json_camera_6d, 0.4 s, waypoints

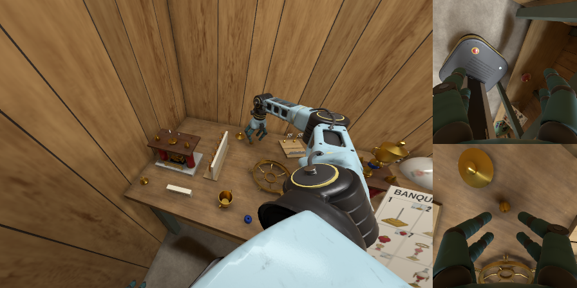R 214 -39 814, 0 71 71, 98 -15 15, 38, tips 18 -27 132, 19 27 131, -19 27 131, -19 -27 131. L -254 511 430, 21 42 89, 4 -91 42, 112, tips 19 66 131, 19 -66 131, -19 -66 131, -19 66 131. Base. Head -42 45. Camera 1375, 0 -71 -71
{"right": {"position": [0.214, -0.039, 0.814], "rotation": [-0.210, -0.691, 0.692, 0.978, -0.149, 0.148], "gripper": 0.038, "thumb": [0.018, -0.027, 0.132], "index": [0.019, 0.027, 0.131], "middle": [-0.019, 0.027, 0.131], "ring": [-0.019, -0.027, 0.131]}, "left": {"position": [-0.254, 0.511, 0.430], "rotation": [-0.978, 0.054, 0.202, 0.037, -0.907, 0.419], "gripper": 0.112, "thumb": [0.019, 0.066, 0.131], "index": [0.019, -0.066, 0.131], "middle": [-0.019, -0.066, 0.131], "ring": [-0.019, 0.066, 0.131]}, "base": [0.000, 0.000, 0.000], "head": [-0.731, 0.784]}

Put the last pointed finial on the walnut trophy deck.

{"right": {"position": [0.214, -0.001, 0.847], "rotation": [-0.204, -0.692, 0.693, 0.979, -0.140, 0.148], "gripper": 0.038, "thumb": [0.018, -0.027, 0.131], "index": [0.019, 0.028, 0.132], "middle": [-0.019, 0.027, 0.131], "ring": [-0.019, -0.026, 0.131]}, "left": {"position": [-0.254, 0.511, 0.430], "rotation": [-0.978, 0.054, 0.202, 0.037, -0.907, 0.419], "gripper": 0.112, "thumb": [0.019, 0.066, 0.131], "index": [0.019, -0.066, 0.131], "middle": [-0.019, -0.066, 0.131], "ring": [-0.019, 0.066, 0.131]}, "base": [0.000, 0.000, -0.001], "head": [-0.732, 0.783]}
